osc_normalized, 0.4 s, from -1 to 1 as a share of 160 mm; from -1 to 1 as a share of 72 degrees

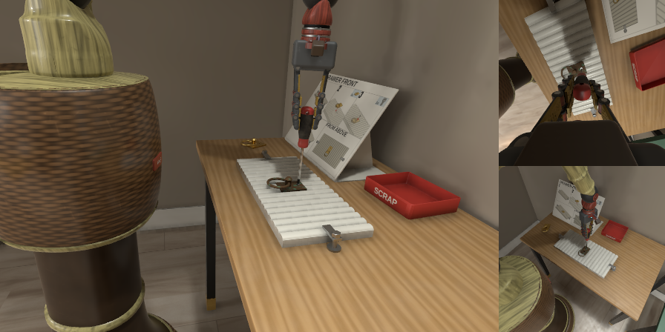R 548 69 180, -1 0 -100, 100 -3 -1, 31. Base. Camera 430 -694 358, -2 93 -37, 100 3 4

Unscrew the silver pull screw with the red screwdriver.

[0.001, 0.014, 0.000, 0.003, 0.003, 0.691, 1.00, 0.000, 0.000, 0.000]
